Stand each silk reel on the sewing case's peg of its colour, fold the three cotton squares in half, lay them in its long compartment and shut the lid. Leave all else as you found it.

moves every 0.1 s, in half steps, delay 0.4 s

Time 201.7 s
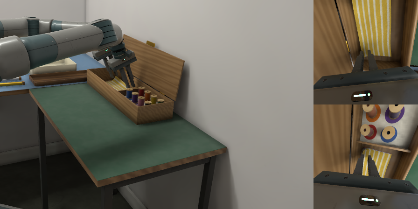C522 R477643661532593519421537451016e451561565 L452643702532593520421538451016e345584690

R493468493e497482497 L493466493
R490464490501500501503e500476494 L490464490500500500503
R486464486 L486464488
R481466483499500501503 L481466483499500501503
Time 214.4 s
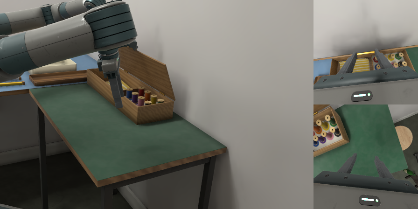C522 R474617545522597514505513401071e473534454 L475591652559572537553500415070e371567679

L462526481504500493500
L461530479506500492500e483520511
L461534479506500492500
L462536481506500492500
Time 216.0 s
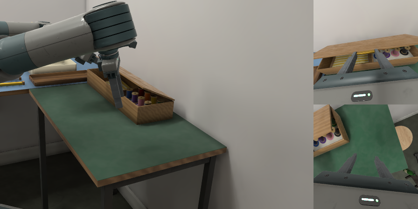C522 R474617545522597514505513401071e473534454 L453617639574549546552500415070e363590682

L493536498504500493500e493528496
L494532500503500494500
L496526501503500494500
L496522501
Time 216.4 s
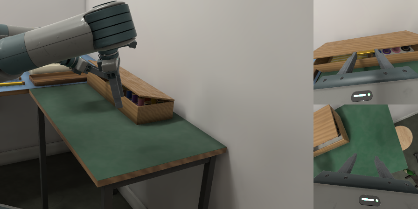C522 R474617545522597514505513401071e473534454 L451625637577544547552500415070e362598682

L497516503503498497500
L497510503
L497508503501500499500
L497508503501500499500
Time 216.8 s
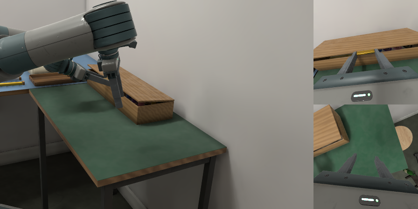C522 R474617545522597514505513401071e473534454 L450631637578540548552500415070e361602681

L497508503
L498506504
L498504504
hold
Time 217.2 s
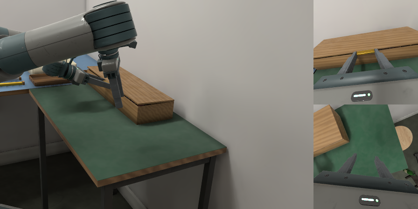C522 R474617545522597514505513401071e473534454 L450633637579538548552500415070e360604680

L498498504501498499500
hold
hold
L498500504
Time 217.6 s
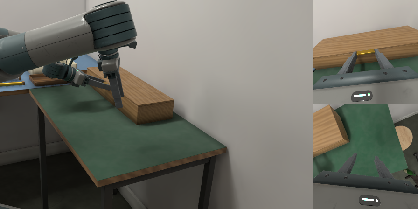C522 R474617545522597514505513401071e473534454 L450635637579538548552500415070e360605680

L498502504
L498504504
hold
L498506504500498500500
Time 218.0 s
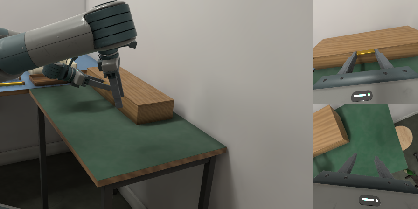C522 R474617545522597514505513401071e473534454 L450635637579537548552500415070e360605680

hold
hold
hold
L497502503
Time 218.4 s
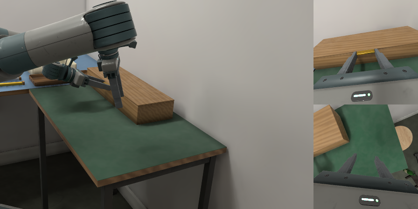C522 R474617545522597514505513401071e473534454 L450635637579536549552500415070e360606680

L497498503497500503525
hold
L499496501499500501500
hold
R499498499500500500504 L499496499500498500503
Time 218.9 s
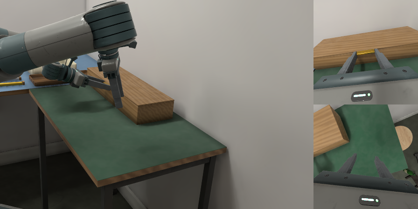C522 R474617545522597514505513401071e473534454 L450635637579536549552500415084e359606680

L496496498
R497498500500500500515 L492494494500500503505e507488502
L483490491498500504500
R497498500500500500509 L476484487496500507504
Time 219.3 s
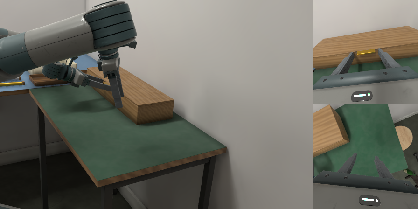C522 R474617545522597514505513401071e473534454 L450635637579537549552500415098e359605680

L472482485494500508500
R499498499500500500506 L471480487493500510504
L473482492494500511500
R497498500500500500505 L475482497494500511503
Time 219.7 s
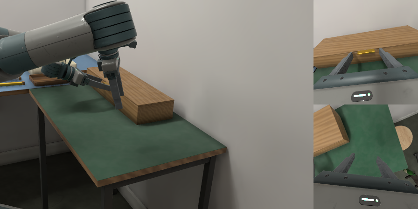C522 R474617545522597514505513401095e473534454 L447633636578540548553500415107e361604680

L476482501493500513500
R497498500500500500504 L474480505491500514500
L472478508488500517500
R499498499500500500504 L469476511487500521505e480454519
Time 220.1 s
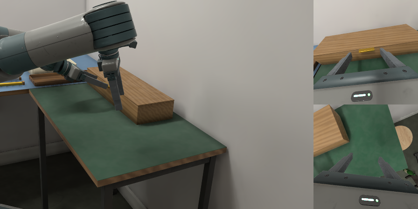C522 R474617545522597514505513401106e473534454 L443630634575547546552500415114e361601681

L464472512485500522500
R499498501500500500505 L462470512485500525503
L460470510485500525500
R497498500500500500504 L462470512485500525503
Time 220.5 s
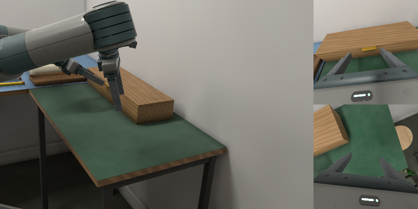C522 R474617545522597513505513401114e473534454 L438627635570557543552500415119e358595684

L463472510487500524500
R499498499501500499503 L464472512485500522500
L467474509488500520500
L472478508488500517503
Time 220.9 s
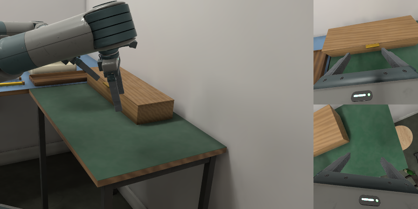C522 R474617545522597513505513401123e473534454 L431622638560571537552500415125e353586687

L477482505491500514500e484470507
Re501500504 L482484504494500511500e486466505
L486488503496500507500e489470503
L490490501497498506500e494480503
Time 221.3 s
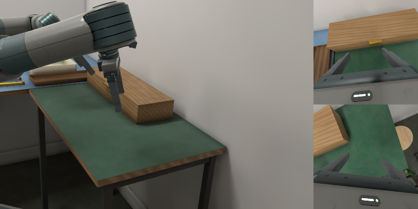C522 R474617545522596514505513401126e473534454 L426617640550581531552500415128e349580689

L492498500e499496501
hold
hold
hold
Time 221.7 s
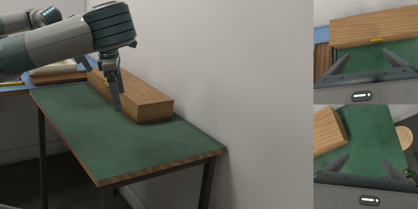C522 R474617545522596514505513401126e473534454 L423615640546584528552500415128e346575690

hold
hold
hold
hold
L500498497
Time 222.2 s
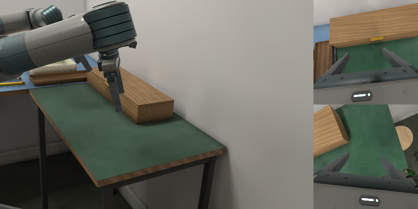C522 R474617545522596514505513401126e473534454 L423615640545585528553500415128e347574690

hold
hold
hold
hold
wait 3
